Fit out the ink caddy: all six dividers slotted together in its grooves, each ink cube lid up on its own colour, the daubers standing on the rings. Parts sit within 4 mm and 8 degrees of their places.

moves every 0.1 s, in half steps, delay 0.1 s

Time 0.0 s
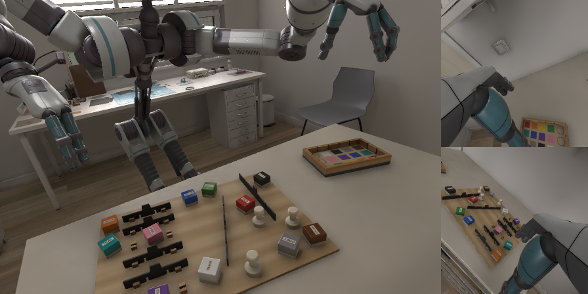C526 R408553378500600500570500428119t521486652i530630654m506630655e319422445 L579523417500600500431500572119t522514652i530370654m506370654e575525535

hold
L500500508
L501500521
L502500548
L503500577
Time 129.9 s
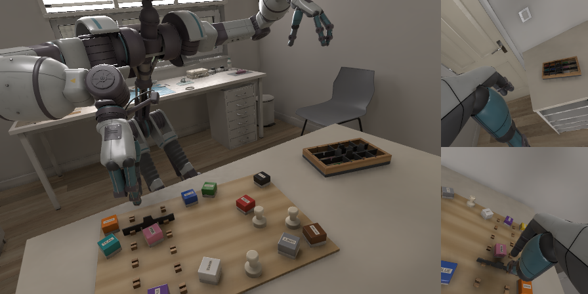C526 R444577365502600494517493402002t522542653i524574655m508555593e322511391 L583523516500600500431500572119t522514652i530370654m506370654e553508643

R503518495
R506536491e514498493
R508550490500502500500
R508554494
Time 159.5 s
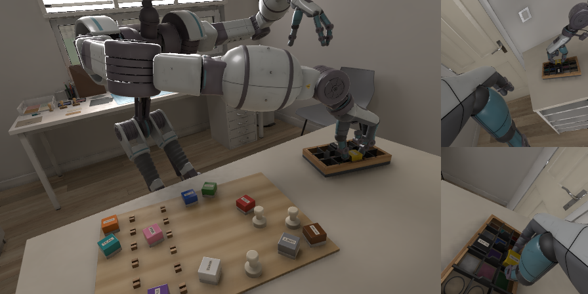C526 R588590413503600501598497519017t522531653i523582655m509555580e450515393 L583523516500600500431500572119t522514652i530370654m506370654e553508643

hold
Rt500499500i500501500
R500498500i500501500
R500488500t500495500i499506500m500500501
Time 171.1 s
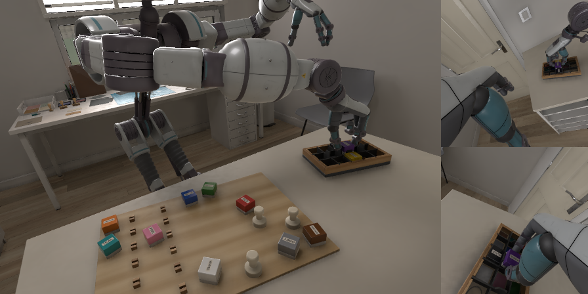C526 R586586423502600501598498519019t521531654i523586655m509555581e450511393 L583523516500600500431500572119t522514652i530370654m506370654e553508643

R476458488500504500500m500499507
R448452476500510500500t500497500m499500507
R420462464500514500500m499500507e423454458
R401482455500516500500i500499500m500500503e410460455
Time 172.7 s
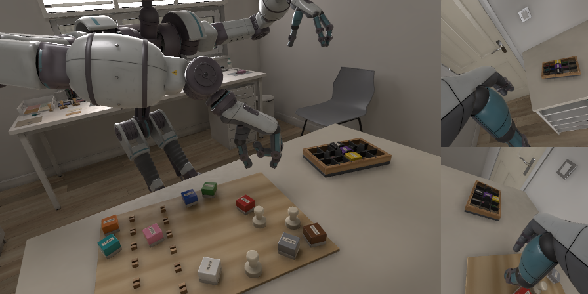C526 R515578390503600499597497476025t521526654i522590655m508554593e380499374 L583523516500600500431500572119t522514652i530370654m506370654e553508643

R392504451500518502500e392510515 Le503506497
R396500452500518502500e393510519
R396494450500518500500e394508525
R392506451502518502500e393518529
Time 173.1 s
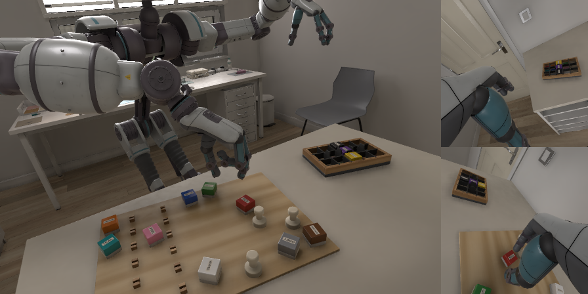C526 R491578378502600499593497462025t521526654i522590655m508554593e352501378 L583523516500600500431500572119t522514652i530370654m506370654e553508643

R393502449500518500500e398514534
R394502452500518502500
R394500452500518502500
R394498450500518500500
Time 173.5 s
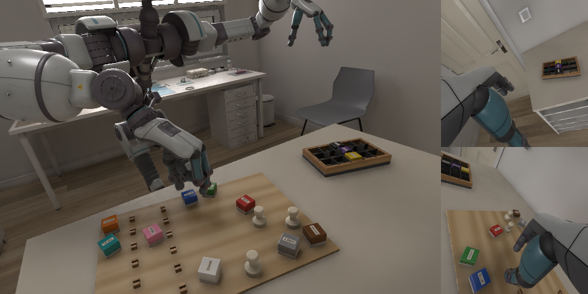C526 R472578369502600498588497452025t521526654i522590655m508554593e336504384 L583523516500600500431500572119t522514652i530370654m506370654e553508643

R394502450500520500500
R394502450500520500500
R394500450500518502500
R394502452500518502500
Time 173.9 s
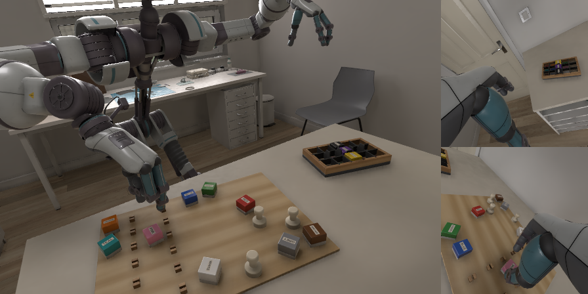C526 R448578358503600498580497440025t521526654i522590655m508554593e312510397 L583523516500600500431500572119t522514652i530370654m506370654e553508643

R401500455500518500500
R411500459500516500500
R435500469500510502500
R460500479500506502500
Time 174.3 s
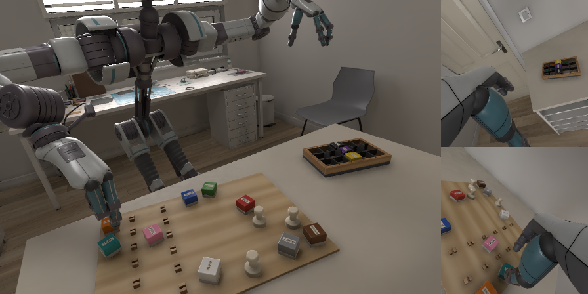C526 R430578350503600498573497432025t521526654i522590655m508554593e301512407 L582522516500600500431500572119t522514652i530370654m506370654e553508643

R484502490
R495502497
hold
hold
R504508501
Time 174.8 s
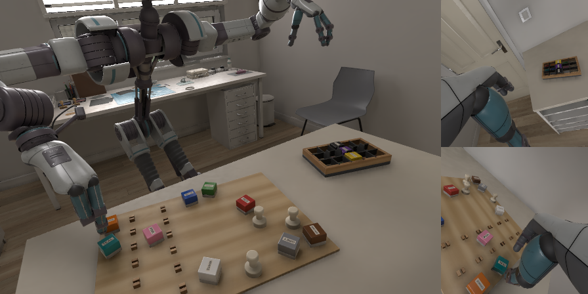C526 R428578348502600498572497431025t521526654i522590655m508554593e300513409 L583523516500600500431500572119t522514652i530370654m506370654e553508643

R506520499
R508538500
R511550498
R509554498
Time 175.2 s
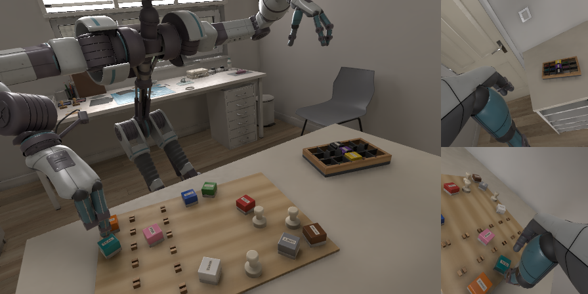C526 R429582348502600498572497431025t521526654i522590655m508554593e301513407 L583522516500600500431500572119t522514652i530370654m506370654e553508643

R504550499t500503500i500496500
R500538500t500506500i501493500
R500526502i501493500
R500514500t500505500i501493500
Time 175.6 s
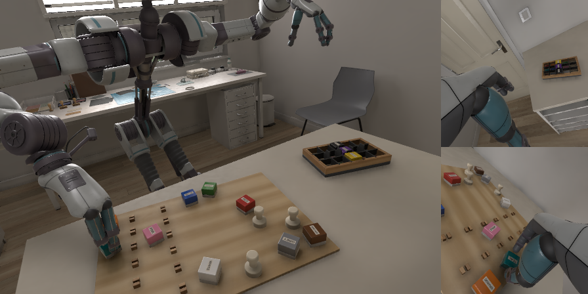C526 R430592348502600498572497431019t521530654i523585655m508554593e303513405 L583523516500600500431500572119t522514652i530370654m506370654e553508643

Rt500505500i501493500
Rt500503499i500496499m500500499
Rt501506498i501494498m500500496
hold
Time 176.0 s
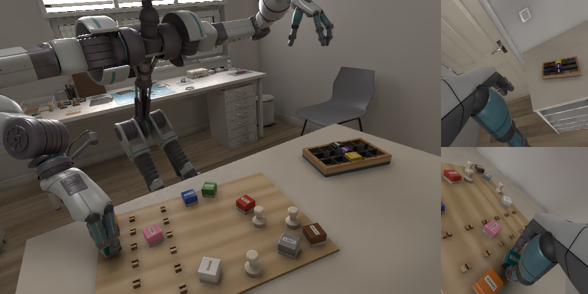C526 R430594348502600498572497431016t521531654i523582656m508554593e303513405 L583523516500600500431500572119t522514652i530370654m506370654e553508643

Rt501509498i501492498m500500496
Rm500500496
R500492500
R500480500t501508499m500500496
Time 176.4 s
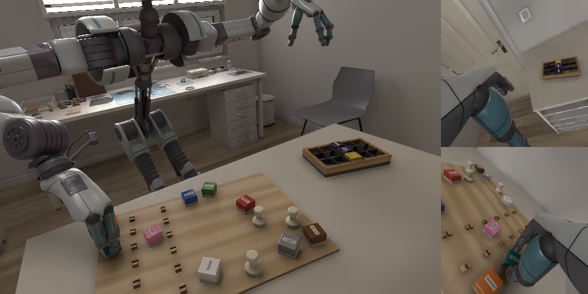C526 R430594348502600498572497431016t521532653i523581655m509554587e303513405 L583523516500600500431500572119t522514652i530370654m506370654e553508643

R504456501
R509430504500502500500m500500496
R532424513500504500500
R565440529500506500500
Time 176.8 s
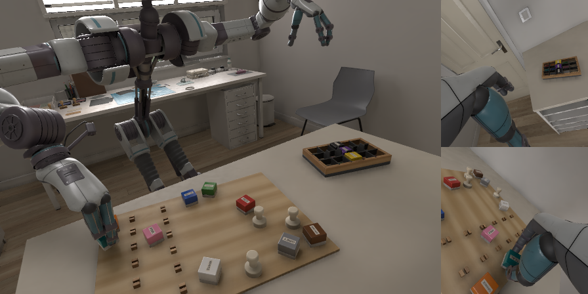C526 R431586348502600498572497431016t521532653i523581655m509554583e302512406 L583523516500600500431500572119t522514652i530370654m506370654e553508643

R595466542502508500500
R608486547502510500500
R610498547500510502500e595482431
R610500549500510500500
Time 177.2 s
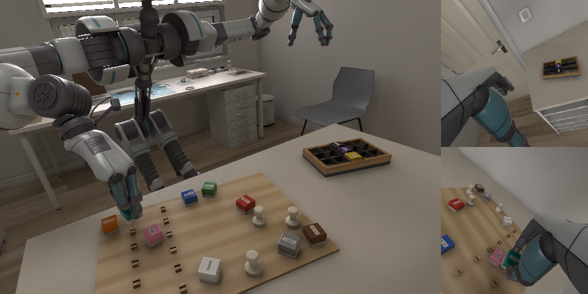C526 R447577356502600498568497427016t521532653i523581655m509554581e313511397 L583523516500600500431500572119t522514652i530370654m506370654e553508643

R608498549500510500500
R607502551500512500500
R608500549500510500500e620490449
R610500549500510500500e625490454
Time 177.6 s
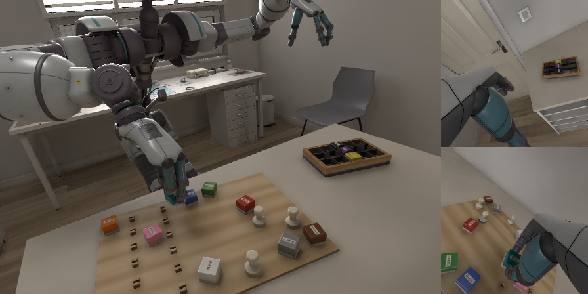C526 R468577366502600498562497422016t521532653i523581655m509554581e335508384 L582522516500600500431500572119t522514652i530370654m506370654e553508643

R610500547500510500500e628490461
R608502549498510500500e632494468
R608496547498510500500e632492476
R607502551500510502500e637496484
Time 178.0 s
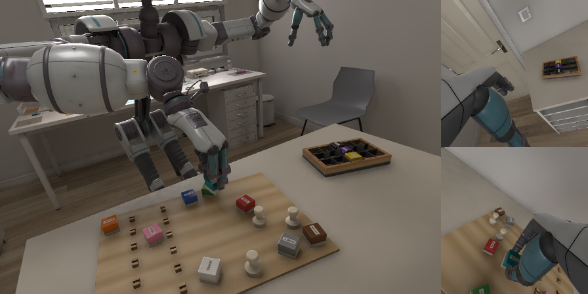C526 R491577375502600498556497417016t521532653i523581655m509554581e361506376 L583522516500600500431500572119t522514652i530370654m506370654e553508643

R610498549500510500500e637496492 Le500502500
R608502549500510500500e637498500
R608500549498510500500e632500505 Le500506498
R610494547498510500500e630498513
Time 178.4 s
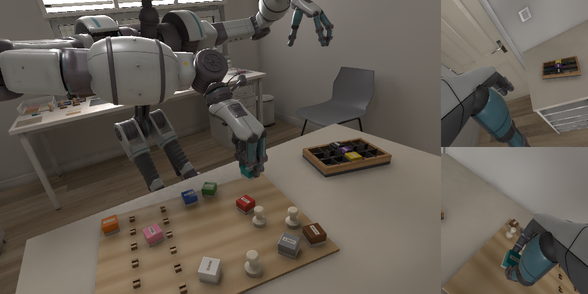C526 R512578385501600498550498413016t521532653i523581655m509554581e388505374 L582523516500600500431499572119t522514652i530370654m506370654e553508643

R606504550500510500500e631504521
R608498549498510500500e627502529
R608498549498510500500e627504537
R608502549498512500500e624506542
